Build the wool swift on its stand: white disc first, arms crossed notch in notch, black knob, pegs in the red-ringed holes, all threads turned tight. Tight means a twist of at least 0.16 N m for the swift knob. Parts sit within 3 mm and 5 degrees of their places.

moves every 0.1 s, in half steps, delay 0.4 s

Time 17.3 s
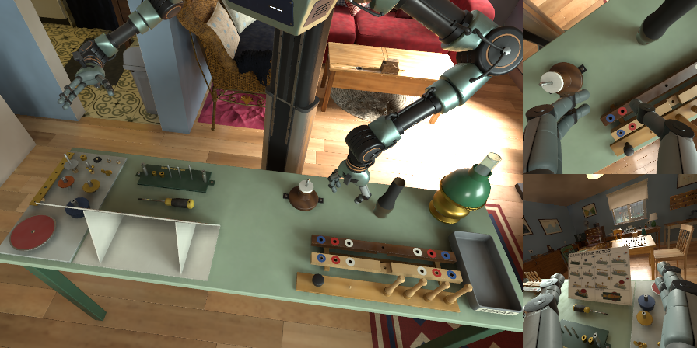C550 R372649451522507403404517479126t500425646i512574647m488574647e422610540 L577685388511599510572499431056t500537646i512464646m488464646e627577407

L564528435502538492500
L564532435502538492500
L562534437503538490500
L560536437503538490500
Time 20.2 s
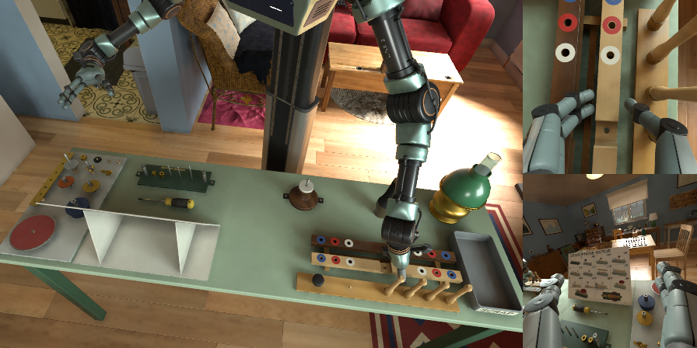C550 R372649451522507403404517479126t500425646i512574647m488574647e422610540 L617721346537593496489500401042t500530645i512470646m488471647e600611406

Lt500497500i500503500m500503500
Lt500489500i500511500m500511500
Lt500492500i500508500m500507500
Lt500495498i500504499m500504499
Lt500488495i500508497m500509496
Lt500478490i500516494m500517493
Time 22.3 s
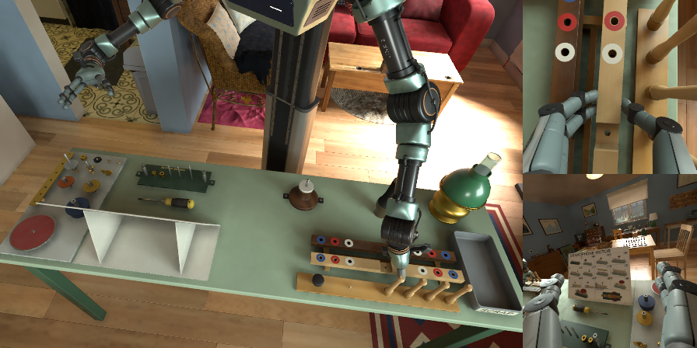C550 R372649451522507403404517479126t500425646i512574647m488574647e422610540 L617719346537593496489500401026t500521644i512478645m488478646e601611406

L453420561
L446426567502500502500
L444432571
L442436571
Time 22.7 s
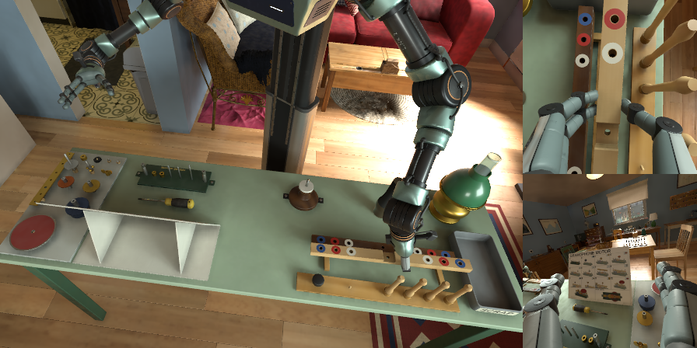C550 R372649451522507403404517479126t500425646i512574647m488574647e422610540 L614705349537593495488500401026t500521644i512478645m488478646e615599408

L440440575
L440444575
L440448577502500502500
L438454579502500504500
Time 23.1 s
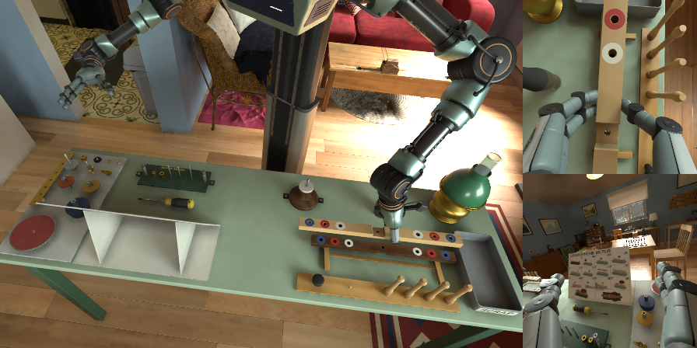C550 R372649451522507403404517479126t500425646i512574647m488574647e422610540 L604689362537593495488500401026t500521644i512478645m488478646e625580403

L435460581
L435466583
L438472577498502500500
L445476561494508496500
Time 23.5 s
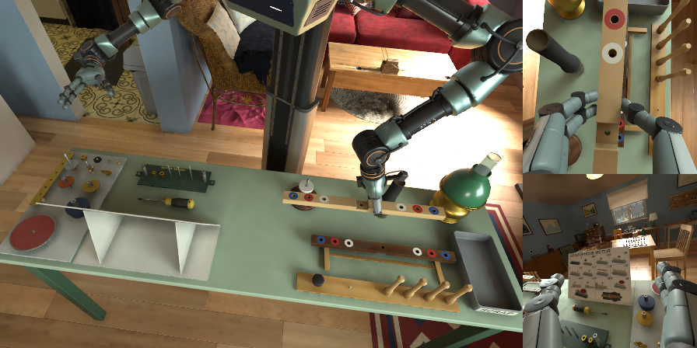C550 R372649451522507403404517479126t500425646i512574647m488574647e422610540 L591678377536593496488500401026t500521644i512478645m488478646e625569396

L456486542490516491500
L466506536491516489500
L459548558498504498500
L437586593507486510500
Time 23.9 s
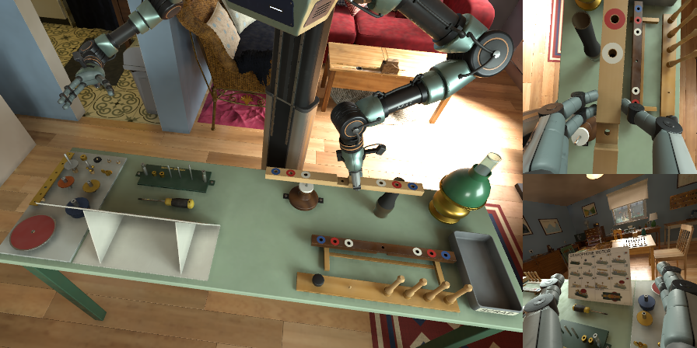C550 R372649451522507403404517479126t500425646i512574647m488574647e422610540 L578671393535594495487500401026t500521644i512478645m488478646e627585419

L435598591511482515500
L459580552
L489558515502496504500
L502542500
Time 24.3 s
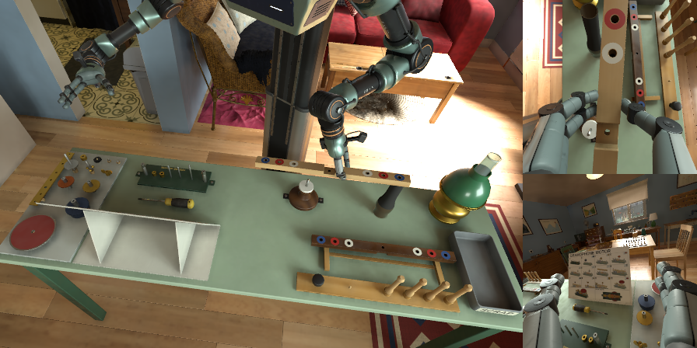C550 R372649451522507403404517480126t500425646i512574647m488574647e422610540 L569673402539591488480496402026t500521644i512478645m488478646e607606459

L504526498
L502512500
hold
L500500502
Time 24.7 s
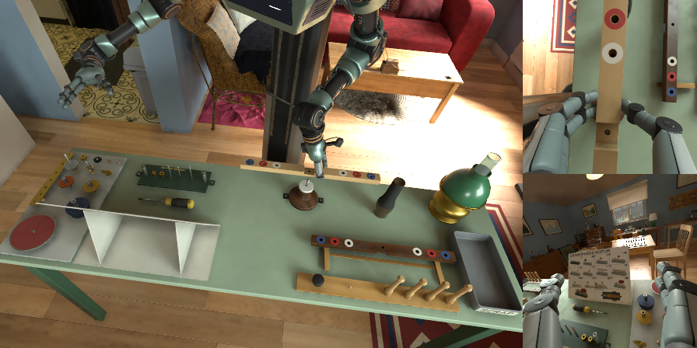C550 R371650451522507403404517480126t500425646i512574647m488574647e422610540 L560690415534594496488500401026t500521644i512478645m488478646e587609476

hold
hold
hold
L504500498502500502500
